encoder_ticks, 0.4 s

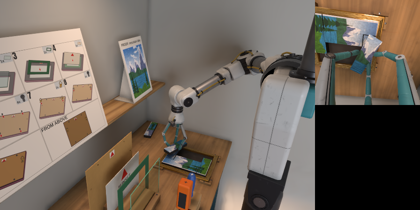R joints 79 62 -111 113 71 -64 70, 483 -324 65, 0 0 -100, 97 -24 0, 47, tips 0 -35 199, 22 17 198, -21 17 198. Torso joints 523. Base. Camera -25 639 775, 50 -77 -40, -83 -56 3
2945,2751,788,3330,2861,1315,2845,47,0,-35,199,22,17,198,-21,17,198,523,0,0,2048

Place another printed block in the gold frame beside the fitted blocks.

2897,2858,805,3428,2800,1311,3405,32,0,-21,196,15,9,196,-15,9,196,523,0,0,2048
